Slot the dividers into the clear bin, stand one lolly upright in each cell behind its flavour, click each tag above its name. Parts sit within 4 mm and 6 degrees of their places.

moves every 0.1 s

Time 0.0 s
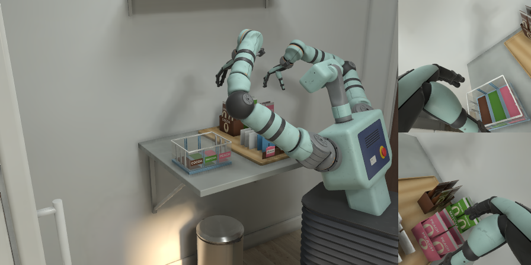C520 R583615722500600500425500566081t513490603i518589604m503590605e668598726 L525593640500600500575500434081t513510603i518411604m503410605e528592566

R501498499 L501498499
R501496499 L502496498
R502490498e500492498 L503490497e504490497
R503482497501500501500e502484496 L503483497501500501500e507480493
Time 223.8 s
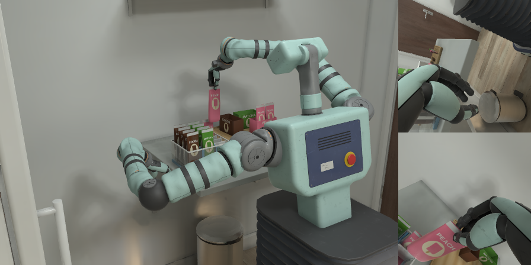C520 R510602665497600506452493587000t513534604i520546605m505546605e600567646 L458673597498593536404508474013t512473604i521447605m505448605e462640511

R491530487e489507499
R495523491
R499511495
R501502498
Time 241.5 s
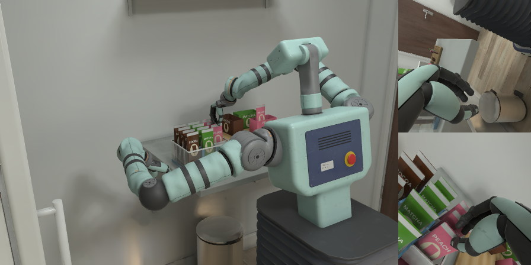C520 R513634655496600508448491585014t512526604i520552605m505552605e598571649 L458673597498593536404508474013t512473604i521447605m505448605e462640511

R513485514
R518489520
R523494526500501500500
R527497531
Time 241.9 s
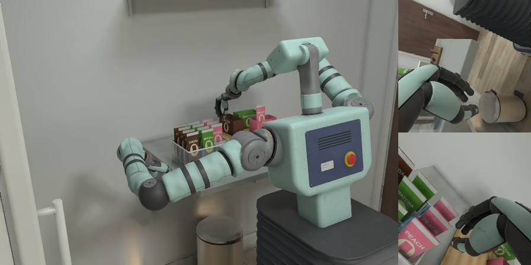C520 R520629664496600508449491585014t512526604i520552605m505552605e607571653 L458673597498593536404508474013t512473604i521447605m505448605e462640511

R531499535499501500500
R532499537
R533499538500501500500e530506509
R533498537e529508508
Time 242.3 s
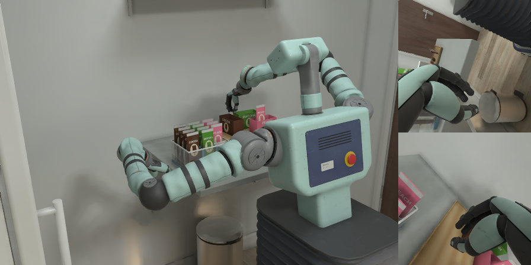C520 R531630679496600507449492586014t512526604i520552605m505552605e621574659 L458673597498593536404508474013t512473604i521447605m505448605e462640511

R533498537500501500500e528511508
R533498538500502500500
R533499538
R532499537500501500500
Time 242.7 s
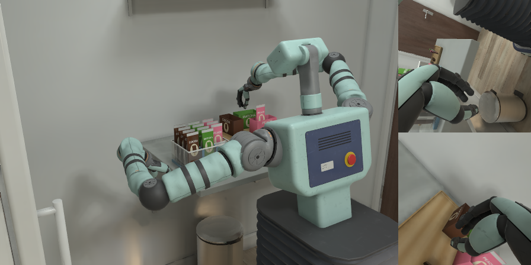C520 R546630699496600507451492587014t512526604i520552605m505552605e633578662 L458673597498593536404508474013t512473604i521447605m505448605e462640511

R533498538
R533498537500501500500
R531499536
R529499534500501500500
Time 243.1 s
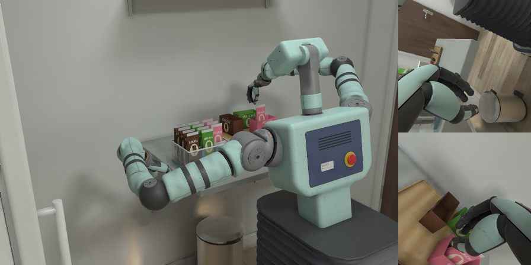C520 R559629716497600506452493587014t512526604i520552605m505552605e642583664 L458673597498593536404508474013t512473604i521447605m505448605e462640511

R526501529
R522505524500501500500
R516507518e500505502
R512507512e499504502
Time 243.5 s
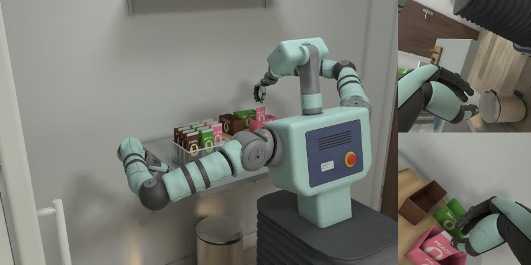C520 R568632728497600506453493588014t512526604i520552605m505552605e645587665 L458673597498593536404508474013t512473604i521447605m505448605e462640511

R507503505
R503501501
hold
hold
hold
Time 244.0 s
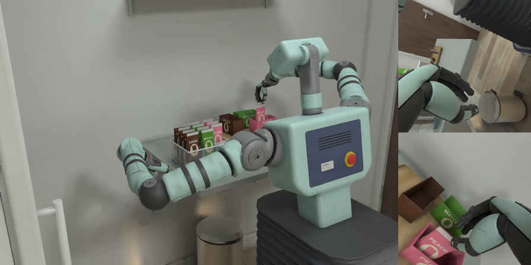C520 R570633729497600506453493588014t512526604i520552605m505552605e645588665 L458673597498593536404508474013t512473604i521447605m505448605e462640511

hold
hold
R500499498
hold
R501498499
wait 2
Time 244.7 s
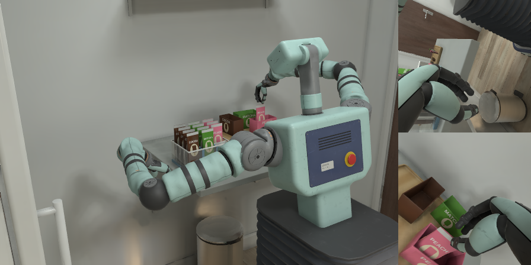C520 R569633729497600506453493588014t512526604i520552605m505552605e645588665 L458673597498593536404508474013t512473604i521447605m505448605e462640511

R501505500500498500500
R501511500500496500500t500502500i500499500m500498500
R501512500t500504500i500496500m500495500
R501510499
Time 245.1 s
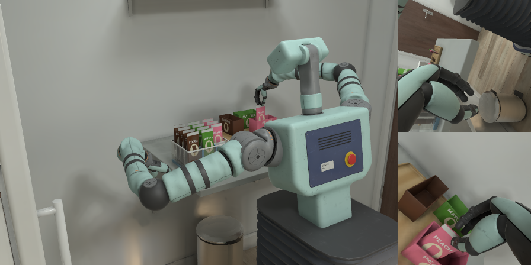C520 R569637730496600506450493586011t512528604i520551605m505551605e645590666 L458673597498593536404508474013t512473604i521447605m505448605e462640511

R501505499t500504500i500496500m500495500
Rt500504500i500496500m500495500
Ri500496500m500495500
Rt500504500i500496500m500495500
